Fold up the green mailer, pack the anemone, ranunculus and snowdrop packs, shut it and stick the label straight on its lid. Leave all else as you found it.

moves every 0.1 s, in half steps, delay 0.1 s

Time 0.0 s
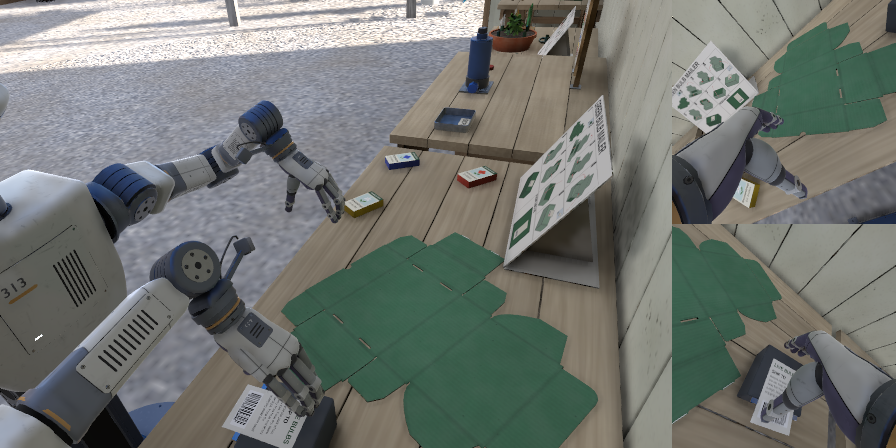C535 R470641353500600500591500459096t515488623i521606624m504606625r487607622l472604602e409598288 L476637458500600500409500541096t515512623i521394624m504394625r487393622l472396602e408636518

hold
B500503500
B500510500
B500519500
B501529500
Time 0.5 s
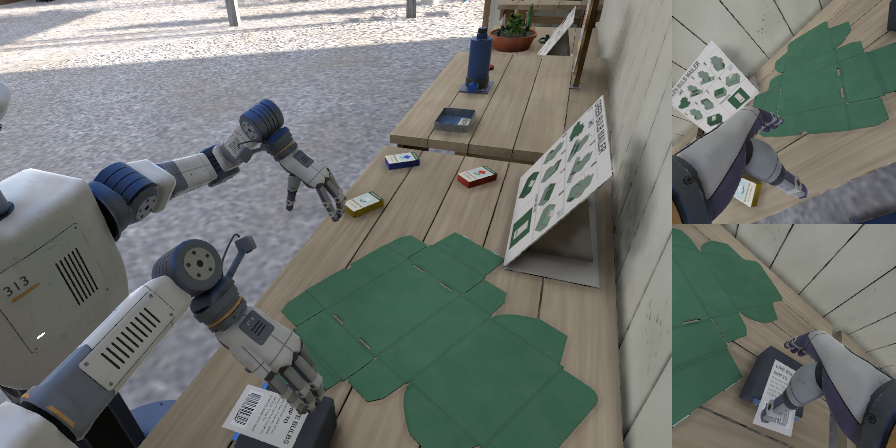C535 R471641356500600500591500459096t515488623i521606624m504606625r487607622l472604602e410598292 L477637461500600500409500541096t515512623i521394624m504394625r487393622l472396602e410636522

B501538500
B500547500
B500554500
B501559500
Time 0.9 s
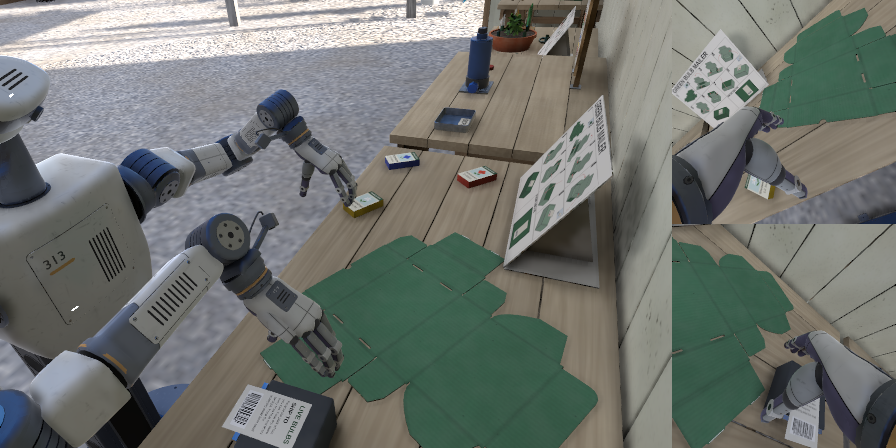C535 R479641374500600500591500459096t515488623i521606624m504606625r487607622l472604602e418598310 L485637479500600500409500541096t515512623i521394624m504394625r487393622l472396602e418636539

B501564499
B501566499
B501568500
B500568500
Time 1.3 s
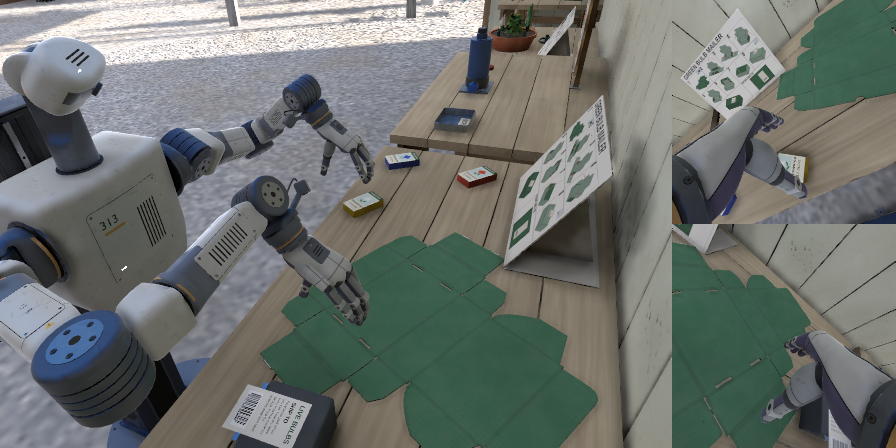C535 R492641400500600500591500459096t515488623i521606624m504606625r487607622l472604602e430598336 L498637505500600500409500541096t515512623i521394624m504394625r487393622l472396602e430636565

B501567500
B501565500
B500560500
B501555500
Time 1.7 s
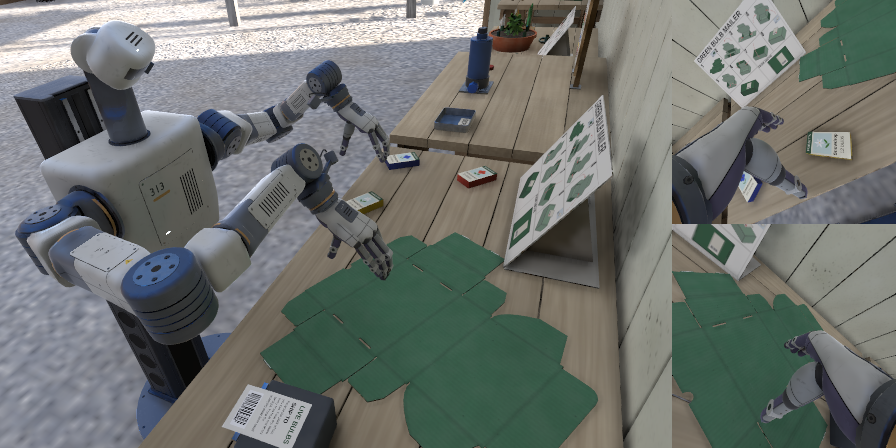C535 R503642426500600500591500459096t515488623i521606624m504606625r487607622l472604602e442598361 L510637531500600500409500541096t515512623i521394624m504394625r487393622l472396602e442636591

B501548500
B500541500
B500533500
B500524500
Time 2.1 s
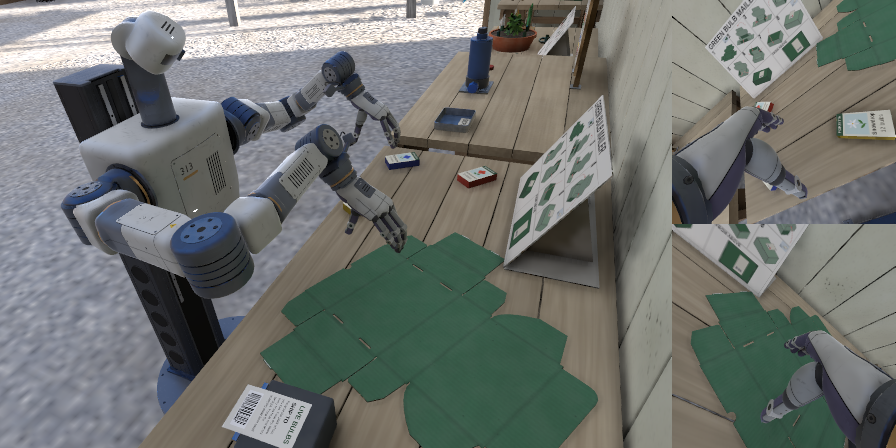C535 R511641443500600500591500459096t515488623i521606624m504606625r487607622l472604602e450598378 L517637548500600500409500541096t515512623i521394624m504394625r487393622l472396602e450636608

B500513500
hold
hold
hold
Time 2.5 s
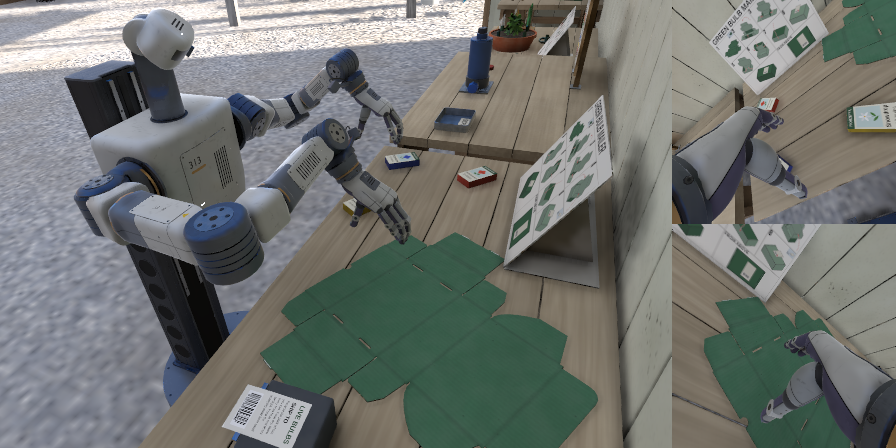C535 R512641445500600500591500459096t515488623i521606624m504606625r487607622l472604602e451598381 L519637550500600500409500541096t515512623i521394624m504394625r487393622l472396602e451636611

hold
hold
hold
hold
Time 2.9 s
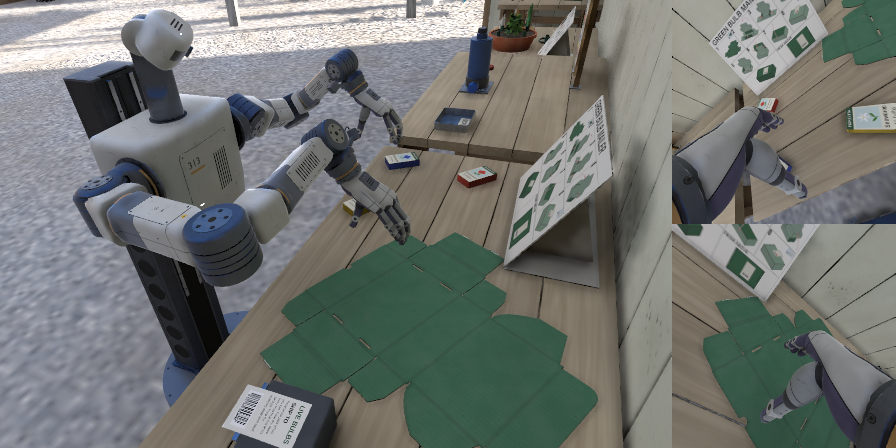C535 R512641446500600500591500459096t515488623i521606624m504606625r487607622l472604602e451598381 L519637551500600500409500541096t515512623i521394624m504394625r487393622l472396602e451636611

hold
hold
R499502504504500501500
R496506509512502503500e497504495
R492510515517502506500e496504493
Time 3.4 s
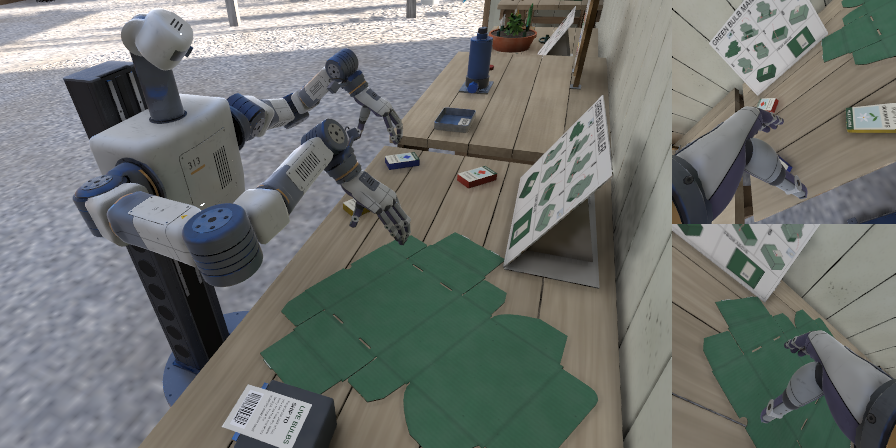C535 R512642446500600502591501459096t515488623i521606624m504606625r487607622l472604602e451599381 L519637551500600500409500541096t515512623i521394624m504394625r487393622l472396602e451636611

R489514522525504508500e494500492
R487514528532506512500e492502490
R484512535538508513500e491504488
R480510541545512517500e488506483
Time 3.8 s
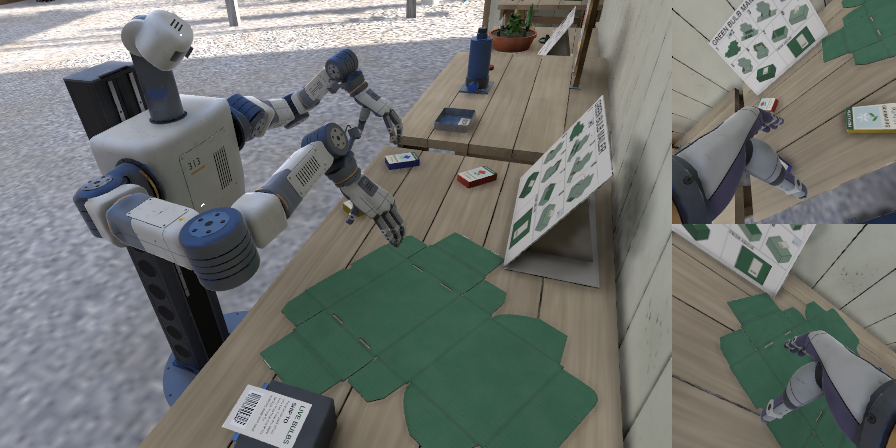C535 R510644451494598520589515457096t515488623i521606624m504606625r487607622l472604602e450599379 L519637551500600500409500541096t515512623i521394624m504394625r487393622l472396602e451636611

R477506546553514521500e486510480
R476498550560518524500e483510477
R477488554566524526500e483514477
R479476557571530531500e479514475
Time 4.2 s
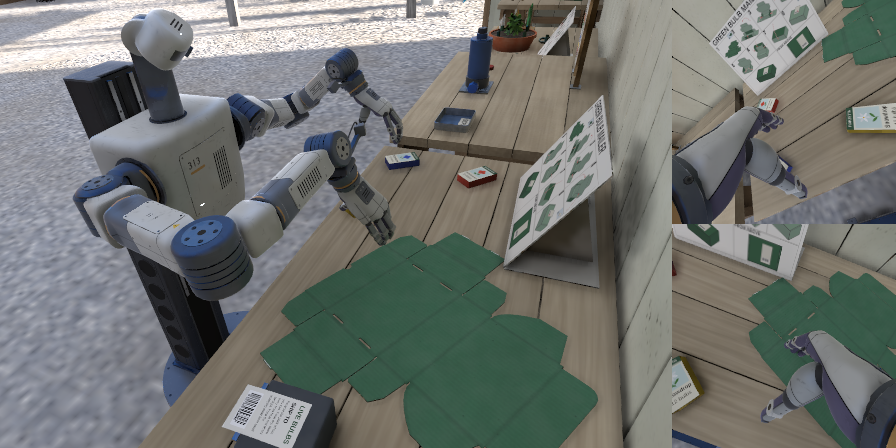C535 R505644463484582555580543459096t515488623i521606624m504606625r487607622l472604602e447601375 L519637550500600500409500541096t515512623i521394624m504394625r487393622l472396602e451636611

R483460554576534534500e477512474
R491444547583540540500e474514471
R502428537586544545500e475516474
R515416524589548550500e473516473
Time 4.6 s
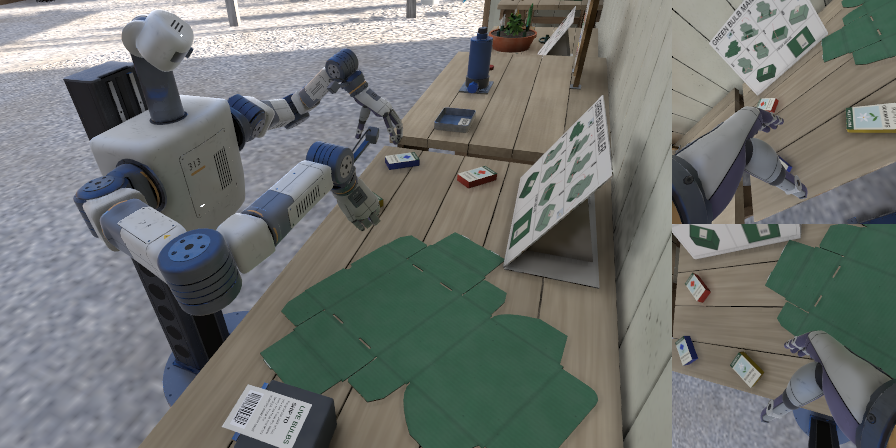C535 R502634474488538592556579475096t515488623i521606624m504606625r487607622l472604602e442604370 L519637551500600500409500541096t515512623i521394624m504394625r487393622l472396602e451636611

R530408505594554555500e468518470
R545404482595558559500e468516472
R560404454598560564500e468518472 Le500500500
R573414427599560568500e468520472
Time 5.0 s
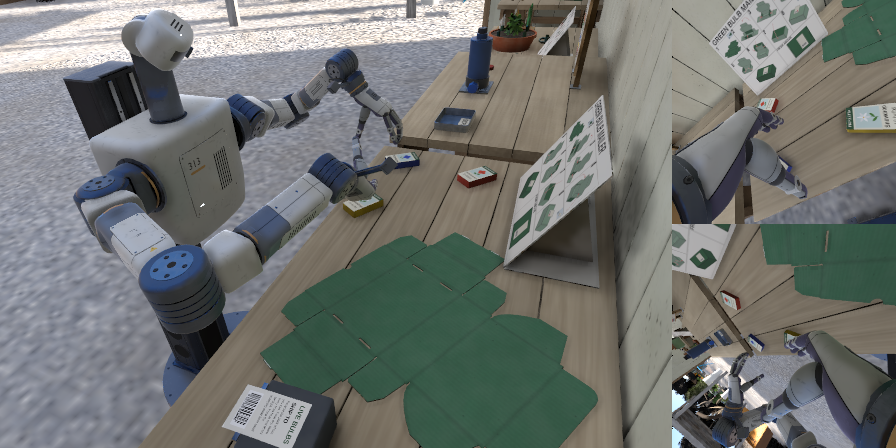C535 R510613474523476594518596519096t515488623i521606624m504606625r487607622l472604602e436606364 L519637551500600500409500541096t515512623i521394624m504394625r487393622l472396602e451636611

R583428400600562571500e464518471
R586450376600566573500
R586476354602568573500
R575500339602566571500
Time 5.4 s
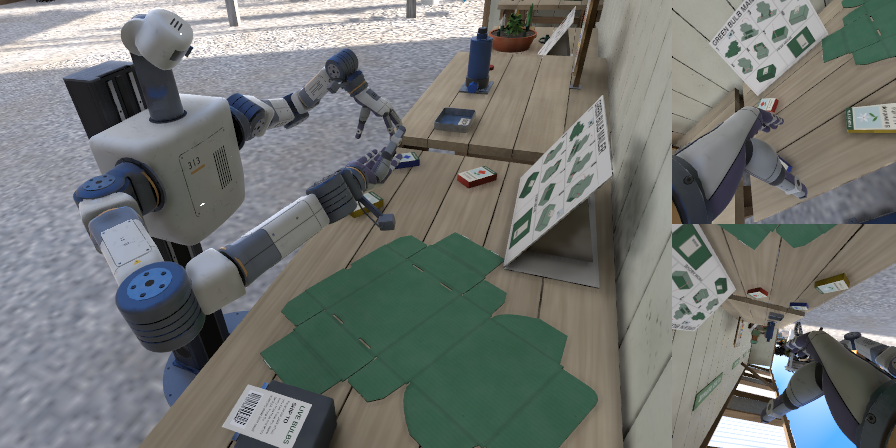C535 R529599452576452544498565576096t515488623i521606624m504606625r487607622l472604602e429609359 L519637550500600500409500541096t515512623i521394624m504394625r487393622l472396602e451636611

R562522340595562568500
R545532359582556560500e471498483
R531530386568548553500e482488490
R519530410556542548500e487480493 Le500498500
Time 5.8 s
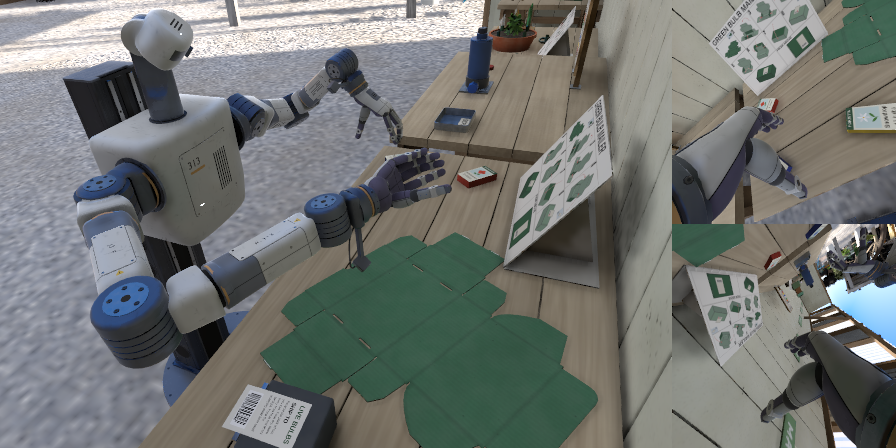C535 R541604420598484484517511598096t515488623i521606624m504606625r487607622l472604602e423610356 L519637550500600500409500541096t515512623i521394624m504394625r487393622l472396602e451636611

R509532416553540545500e489472495
R498542405555548548500e483478492
R481550387556556550500e479480491
R465554377558564549500e470482487
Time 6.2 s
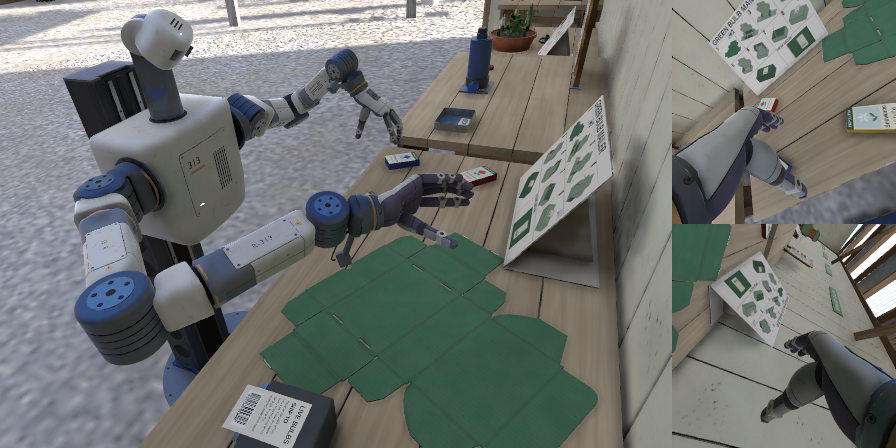C535 R542613400586527457547486587096t515488623i521606624m504606625r487607622l472604602e420605354 L519637551500600500409500541096t515512623i521394624m504394625r487393622l472396602e451635611

R449556383555564546500e468488486
R438552397550562542500e472490489
R429552416546558542500e472492489
R428546432540554538500e472492489
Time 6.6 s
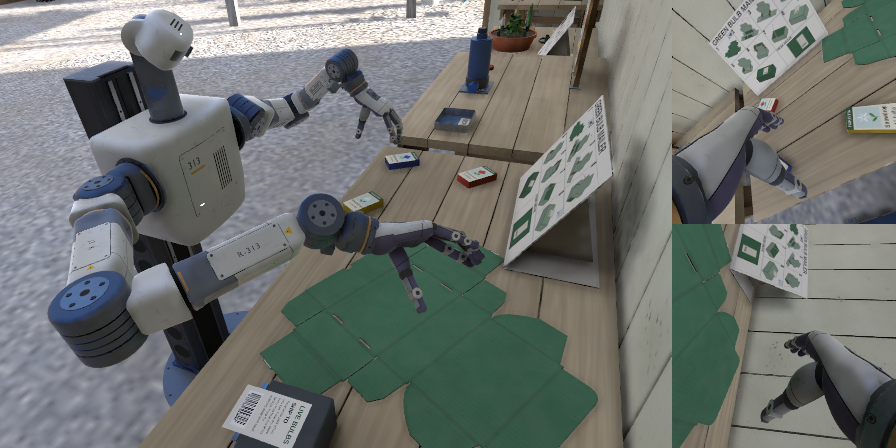C535 R530626377550567445584481551096t515488623i521606624m504606625r487607622l472604602e414603351 L519637550500600500409500541096t515512623i521394624m504394625r487393622l472396602e451636611

R426540446537548535500e479490493
R430536459532542532500
R434530468526538529500
R441520478523534524500
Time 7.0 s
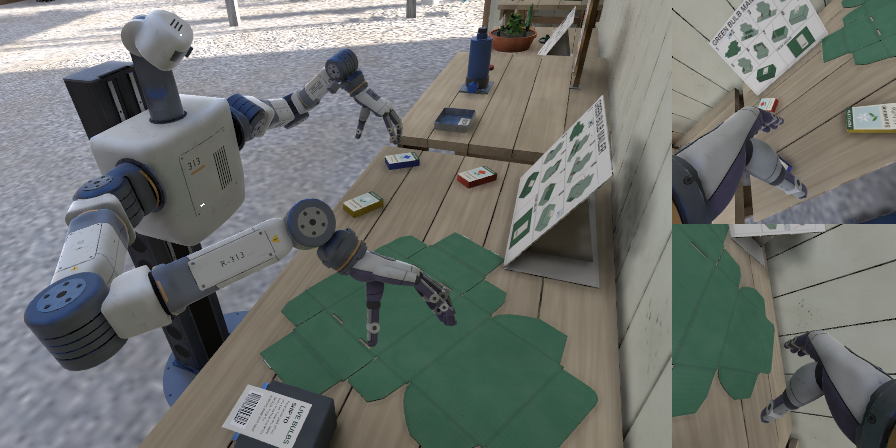C535 R514635367514588454598494518096t515488623i521606624m504606625r487607622l472604602e409602350 L519637550500600500409500541096t515512623i521394624m504394625r487393622l472396602e451636611

R448516484520528521500
R456512488516522518500
R465510492511516515500
R477506495508512510500
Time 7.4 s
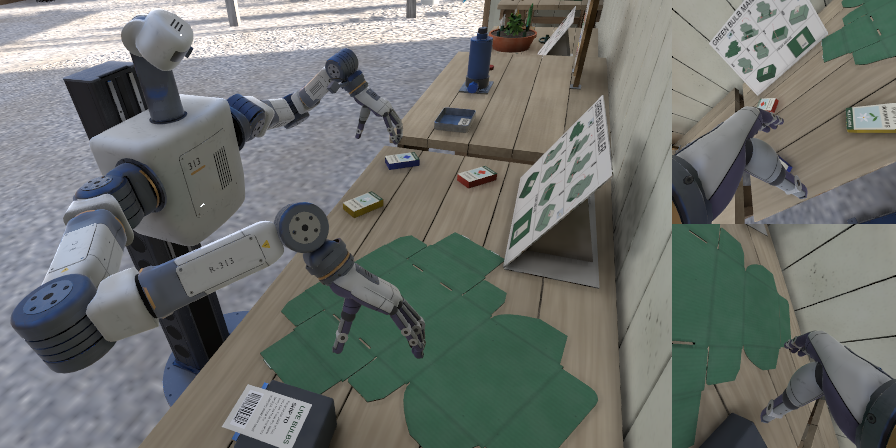C535 R504638364494594465600506500096t515488623i521606624m504606625r487607622l472604602e407602349 L519637550500600500409500541096t515512623i521394624m504394625r487393622l472396602e451636611

R488504497
R496500499
hold
R500500500
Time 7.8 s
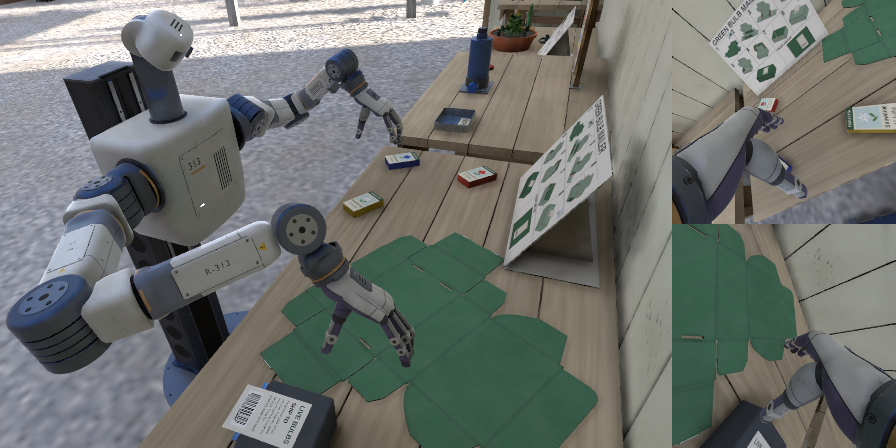C535 R501639364490594468599510496096t515488623i521606624m504606625r487607622l472604602e406602349 L519637550500600500409500541096t515512623i521394624m504394625r487393622l472396602e451636611

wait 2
Le503508495
Le511522488
Le517532481
Le522538478
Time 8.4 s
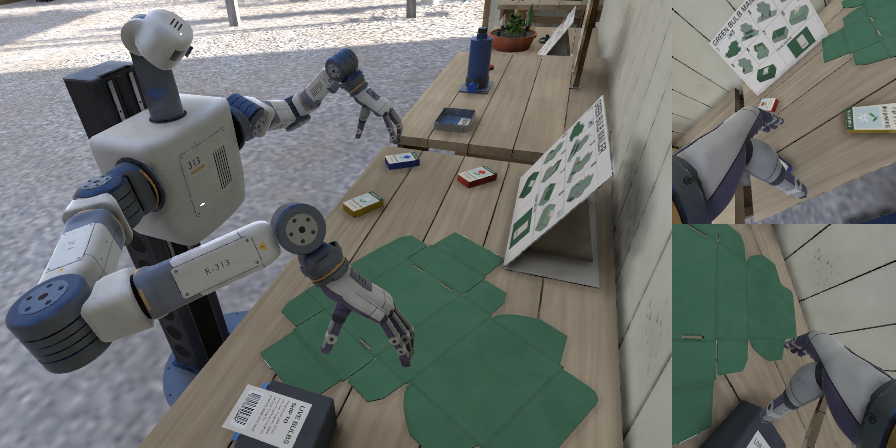C535 R501639364490594468599510496096t515488623i521606624m504606625r487607622l472604602e406602349 L519637551500600500409500541096t515512623i521394624m504394625r487393622l472396602e453639609

Le522538476
Le525538473
Le526538469
Le529540466
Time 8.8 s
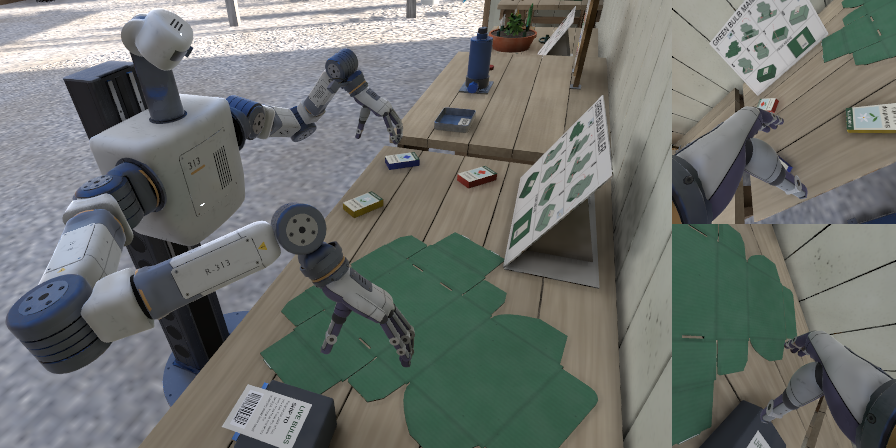C535 R501639364490594468599510496096t515488623i521606624m504606625r487607622l472604602e406601349 L519637551500600500409500541096t515512623i521394624m504394625r487393622l472396602e458647603

Le530540462
R500502500t500509501i500491501m500490500r500491500l500493504 L505502487t500491501i500509501m500509500r500510500l500507504
R500508500t500507502i500496501m500498500r500494500l500496502 L517506453504502499500t500493502i500504501m500502500r500506500l500504502
R500514500t500503501i500498501m500498500r500498500l500499501 L527510422507504497500t500497501i500502501m500502500r500502500l500501501
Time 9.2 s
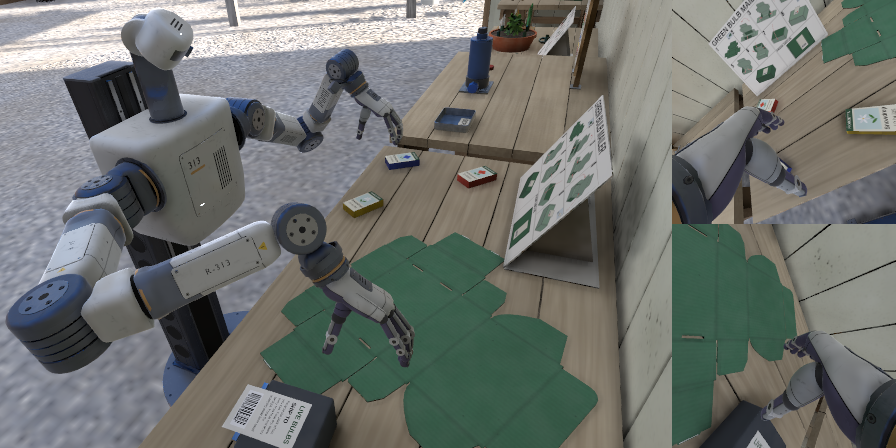C535 R501639364490594468599510496091t515494624i521599625m504600625r488600622l472599605e406602349 L520637547500600501409500541091t515506624i521401625m504399625r487400622l472401605e463650599

R500516500t500505500i500495500m500495500r500495500l500496502 L530512408507506497500t500495500i500505500m500505500r500505500l500504502
R500514500t500503500i500495500m500495500r500495500 L532512409507506497500t500497500i500505500m500505500r500505500e549420511
R500512500m500495500 L528512416504504499500m500505500
R500512500t500503500i500499500r500498500 L526512426502504499500t500498500i500500499m500501500r500502500e549436491
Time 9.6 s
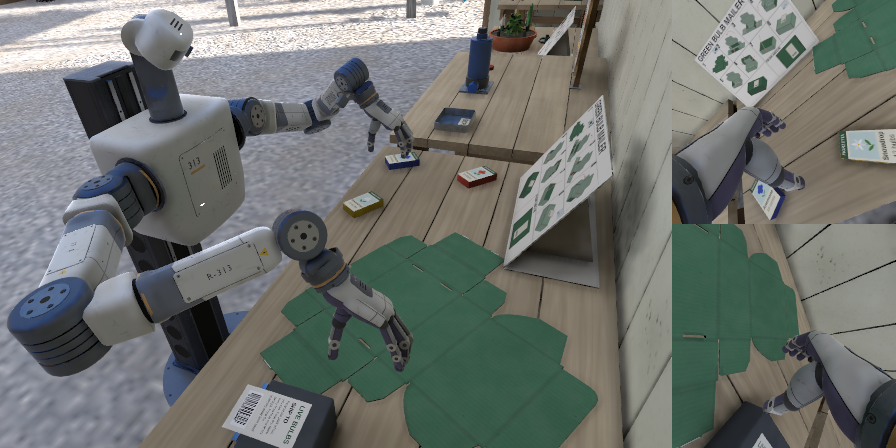C535 R501642364490594468599510496084t515497625i521596626m504597625r488596622l472596607e406603349 L526640530501600506411498545084t515502625i521404626m504403625r488404622l472404607e473634601

R500512500t500520501i500491501m500494500 L524510434502502499500t500480501i500509501m500506500e555478468
R500512500t500501500i500499500m500499500 L527510428502504499500t500499500i500501500m500501500
R500514500t500512500i500492500m500495500 L532514409505504497500t500489500i500508501m500505500
R500518498t500491499i500504499m500501500 L538516392507506497500t500509499i500497500m500499500
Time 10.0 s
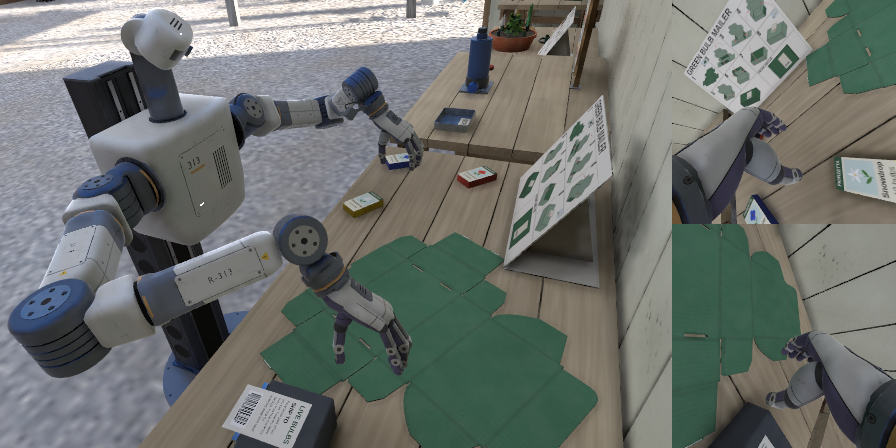C535 R501644364490594467599510496071t515506626i521591626m504593625r488595622l472596607e406604349 L532642515502600509412498547072t515494626i521409626m504406625r488405622l472405607e486636590

R500520498t500493499 L540516382509506496500
R500520500 L538516382509506496500i500495499
R500518502 L538516382509506496500
R500518500 L540516384507506497500
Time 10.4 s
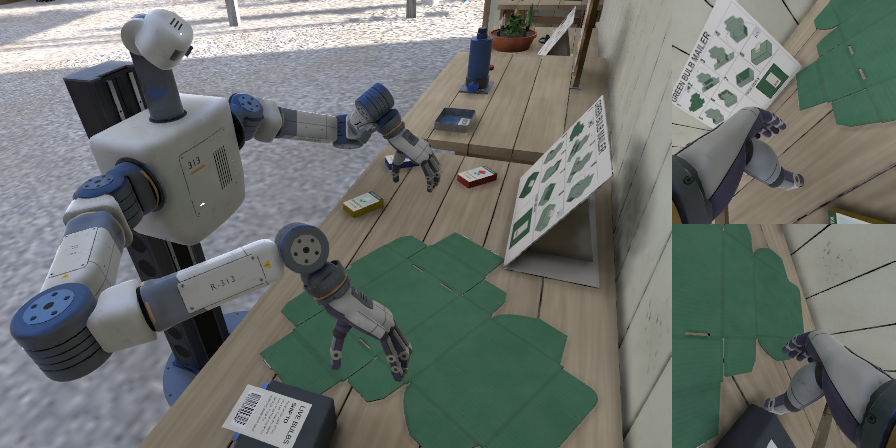C535 R501648364490594468599510496079t515500625i521594625m504594625r488595622l472596607e406605348 L540645492504599515413496550079t515500625i521406625m504406625r488405622l472405607e500641565

R500518500 L540518384507506497500
R500520500 L540518384507506497500
R500518500 L539518386509506496500
R500518500500500502500 L539518386507508496500
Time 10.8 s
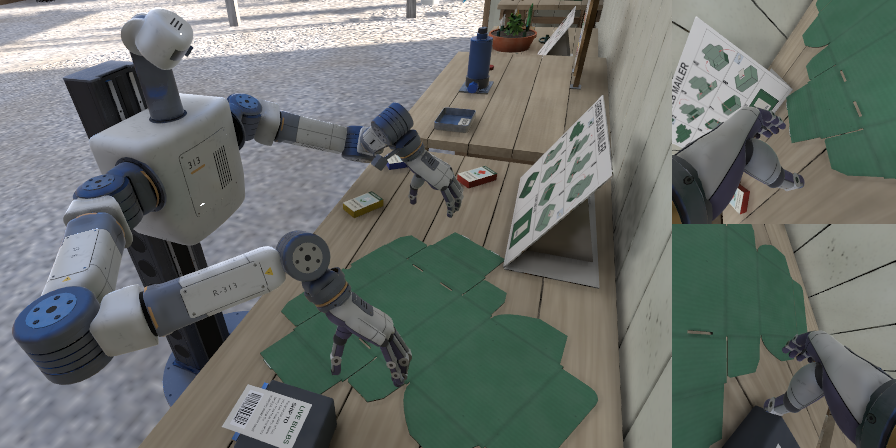C535 R501652364490594468599510496080t515499625i521594625m504594625r488595622l472596607e406607348 L548649469506598521416494553080t515500625i521406625m504406625r488405622l472405607e507640542

R500518500 L541518384507508497500
R500518500 L541518384507506497500
R500516500 L541518384507506497500
R498512500 L540518384507506497500
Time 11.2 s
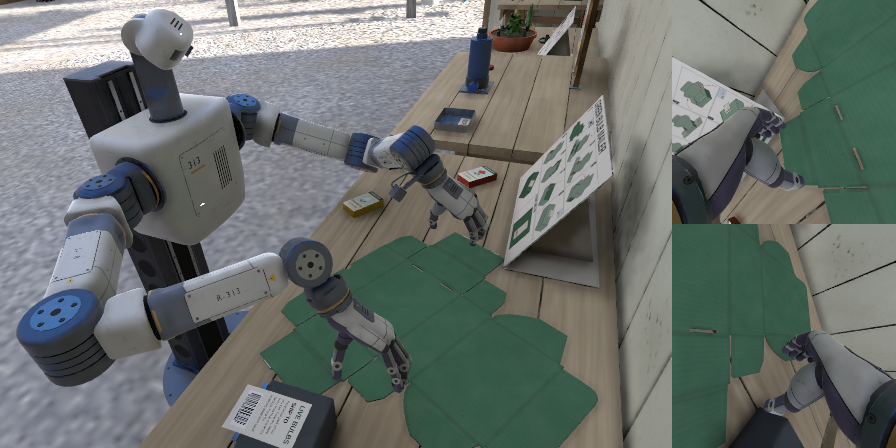C535 R501655364489594467599511496080t515499625i521594625m504594625r488595622l472596607e406608348 L556652446509596527418492557080t515500625i521406625m504406625r488405622l472405607e508635520

L541518386507506497500
L538518390507506497500
R500500498 L534516407505506497500
L525512430503504497500e471452421
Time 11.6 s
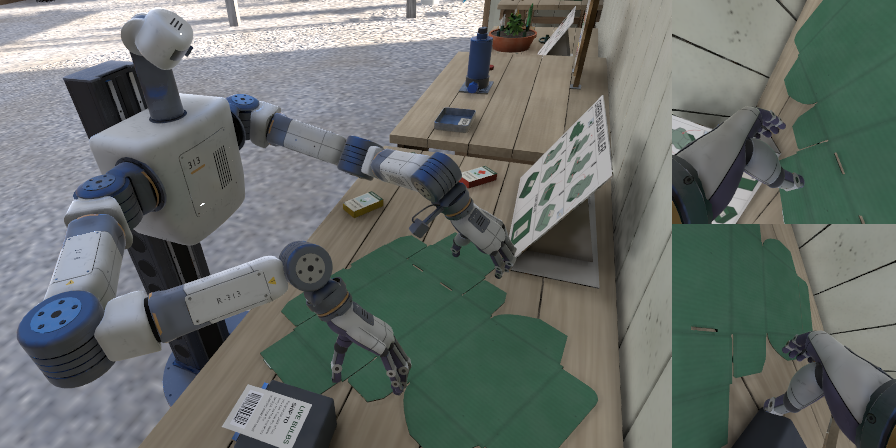C535 R501656364489594467599511496080t515499625i521594625m504594625r488595622l472596607e406608348 L564655424511594532420489559080t515500625i521406625m504405625r488405622l472405607e503625496

R500500500 L515508462e483470457
Le496488489
hold
hold
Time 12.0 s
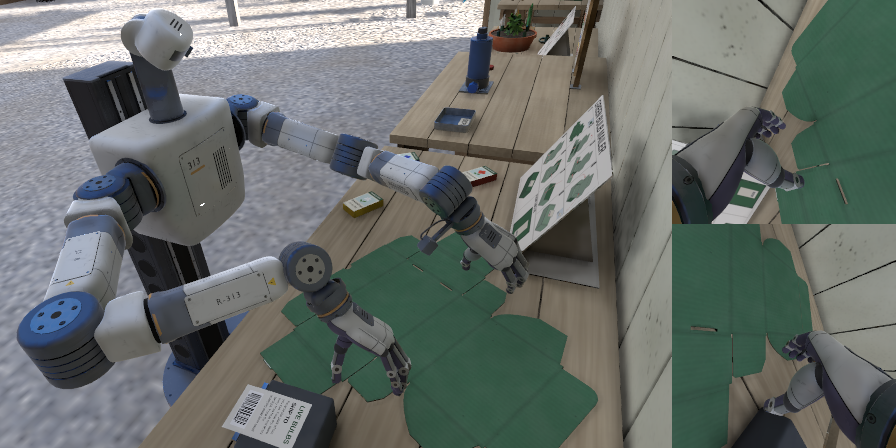C535 R501656364489594467599511496080t515499625i521594625m504594625r488595622l472596607e406609348 L566656420512594532421490560080t515500625i521406625m504405625r488405622l472405607e501621490

hold
hold
hold
Le506486508
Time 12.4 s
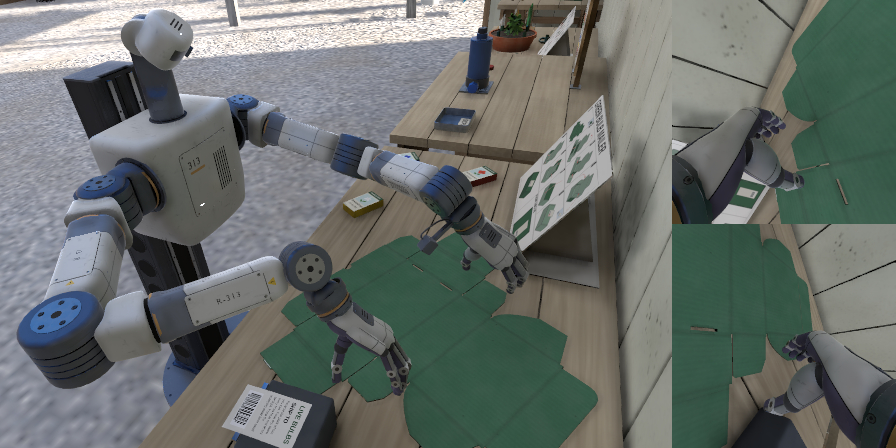C535 R501656364489594467599510496080t515499625i521594625m504594625r488595622l472596607e406609348 L566656420512594532421490560080t515500625i521406625m504405625r488405622l472405607e501621491

Le510476511
Le511466515
Le508470510
Le507468506
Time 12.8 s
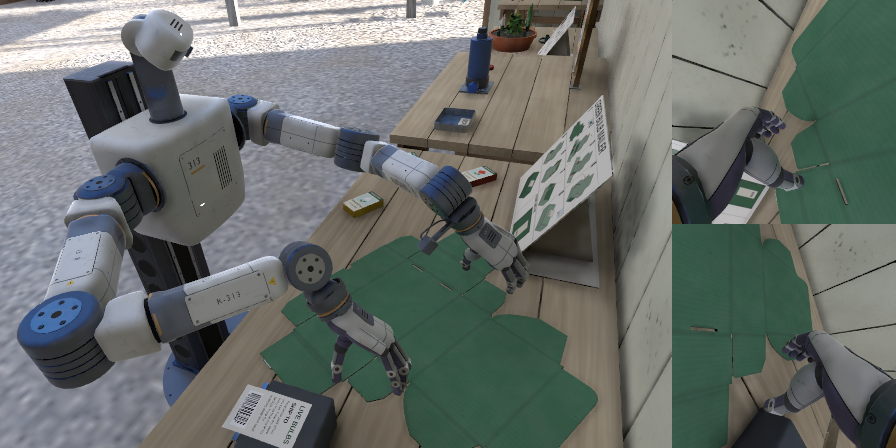C535 R501656364489594467599510496080t515499625i521594625m504594625r488595622l472596607e406609348 L566656420512594532421490560080t515500625i521406625m504405625r488405622l472405607e503616493

Le504468507
Le505464505
Le505464503
hold
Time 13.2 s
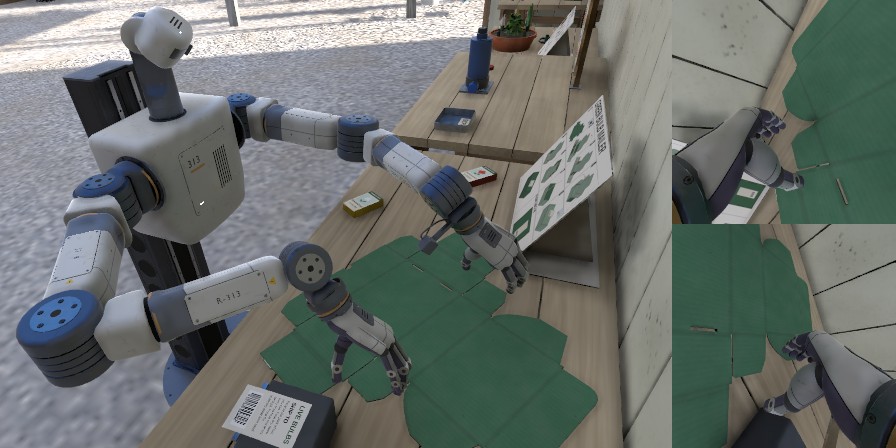C535 R501656364489594467599511496080t515499625i521594625m504594625r488595622l472596607e406608348 L566656420512594532421490560080t515500625i521406625m504405625r488405622l472405607e504609494

hold
hold
hold
R500518500 L499520498
R502538500 L495538495
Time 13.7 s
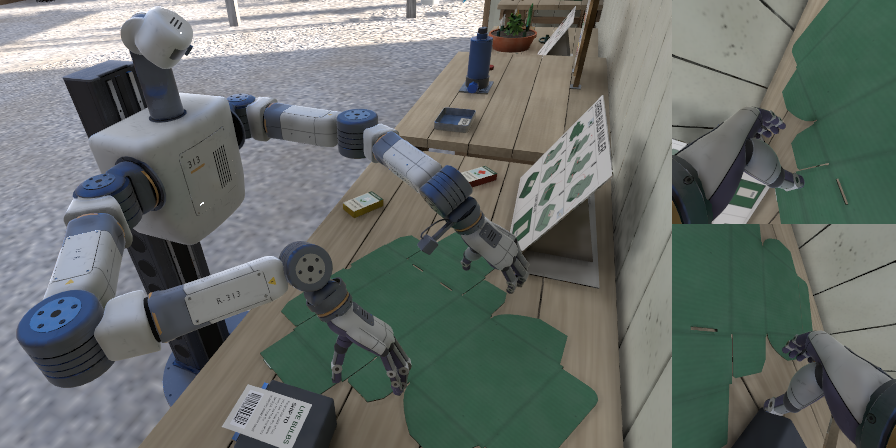C535 R501657364489594467599510496080t515499625i521594625m504594625r488595622l472596607e406609348 L566657420512594532421490560080t515500625i521406625m504405625r488405622l472405607e504608494

R502550500 L494550492
R502546500 L495544495
R502534500 L495534497
R501526502 L494526499
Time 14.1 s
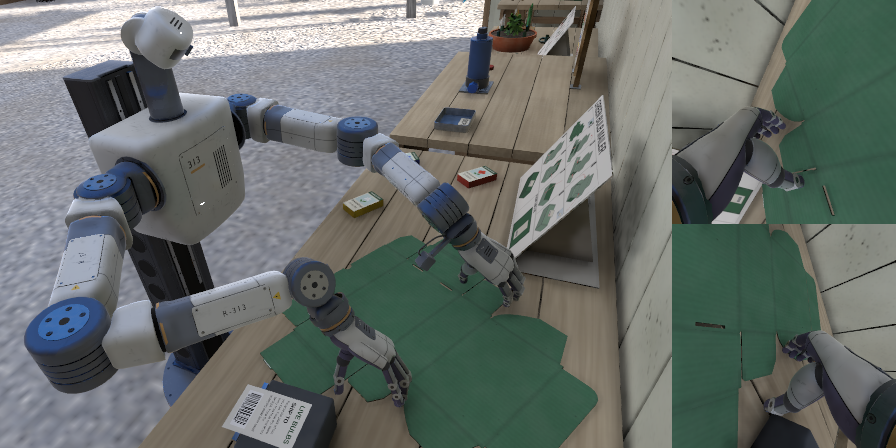C535 R501666364489594467599511496080t515499625i521594625m504594625r488595622l472596607e406612349 L564666419512594532421490560080t515500625i521406625m504405625r488405622l472405607e503613493

R501516502e504500501 L496520499e500502500
R501514502 L498514500
L500512500
R502512500
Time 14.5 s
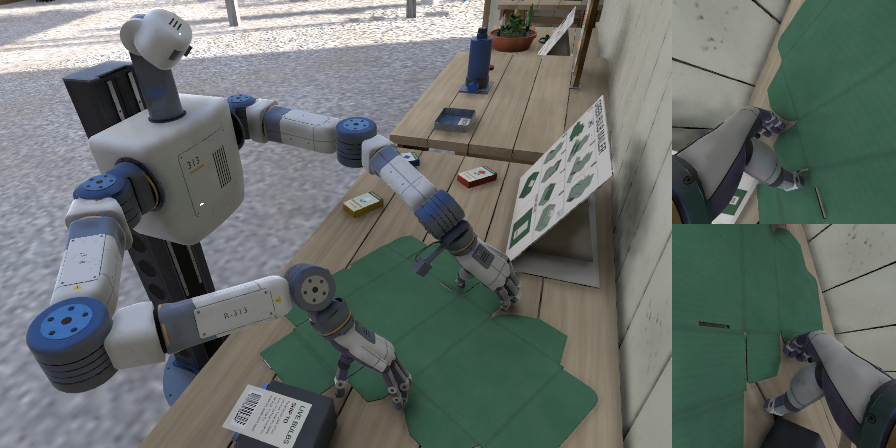C535 R502667364490594467600509496079t515499625i519593625m504594625r488595622l472596607e407612349 L564667418513594531421491560080t515500625i520405625m504405625r488405622l472405607e504613493

R500512500501500502500i502501500
Li502501501
Ri503502501 Li503501501
R506508508 L493508496
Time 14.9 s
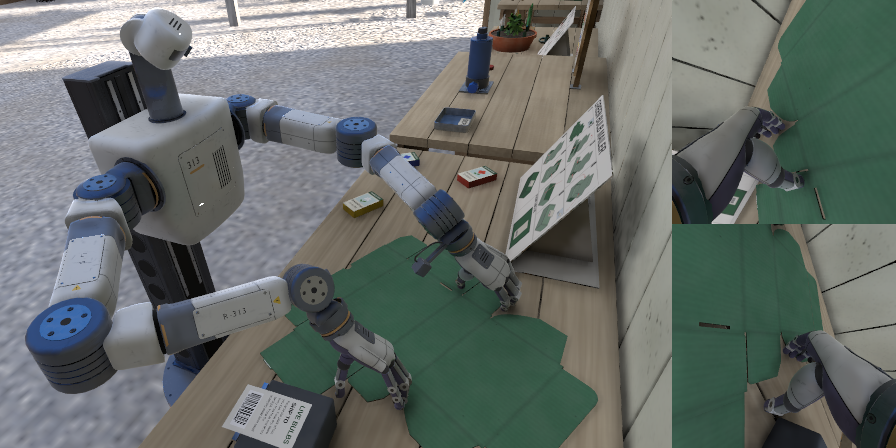C535 R502667364491594467600508496079t515499625i519593625m504594625r488595622l472596607e406612349 L564667418513594531420492560080t515500625i520406626m504405625r488405622l472405607e504613493

R518504521i504502500 L478504491501502502500
R517502531501500504500 L465502492501504502500i503501500
R501504529i504502499 L467502500501506502500
R480504526500496502500 L466502515501506502500i502502500
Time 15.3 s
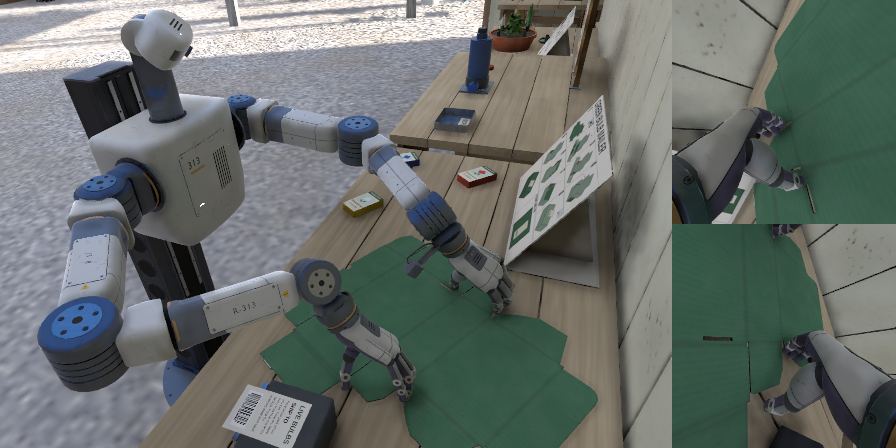C535 R504667369490594468599509495080t515499625i521595625m504594625r488595622l472596607e410613350 L559667417514594531422492562081t515500625i521404625m504405625r488405622l472405607e505613496

R463504528500494502500i503500500 L459502527501506502500
R448504531501490502500 L446502537501508502500
R436504534501488504500i502498501 L436502547501510502500i501504501
R429504531501486504500i501497501e445492487 L427502549501510502500i501505501e523490567
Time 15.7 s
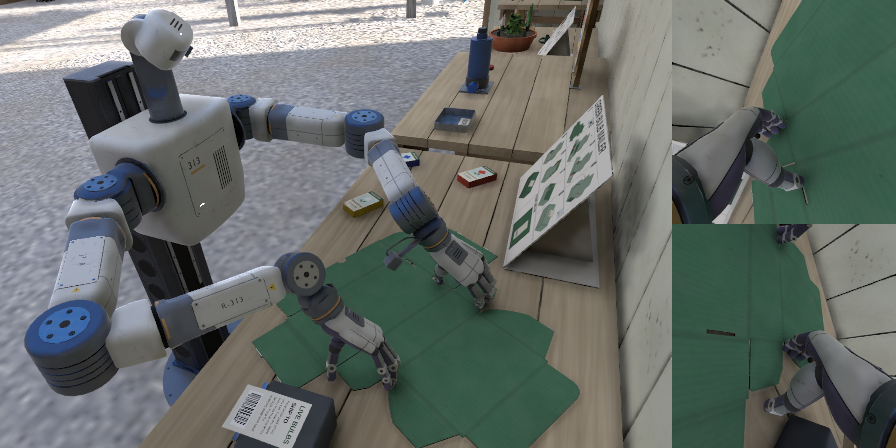C535 R495667374492594467600509501082t515499625i523598625m504594625r488595622l472596607e403613348 L549667424516594530425492566081t515500625i522404625m504405625r488405622l472405607e510613507

R428504526500484502500i501496501 L422502545501510502500i500505501
R430504517500484502500 L420502543503512503500
R437504508501486502500i500496501 L421504541503512503500
R444504501501488504500 L421504541501512502500i500503500
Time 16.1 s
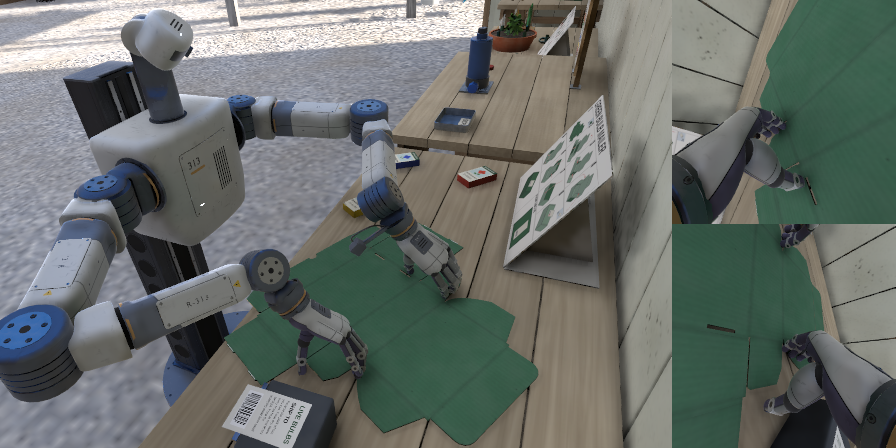C535 R482667378496594466599509511081t515499625i523596625m504594625r488595622l472596607e391612346 L534667432518594529430491571080t515500625i521406626m504405625r488405622l472405607e512611519

R449504500501490504500i499496501 L420504543501512502500e506494543
R454504502499492504500i500496500 L424504546501514502500
R460506505500492502500i500496500 L427502549503516503500
R466506513500492502500i500496500 L429502555503518503500
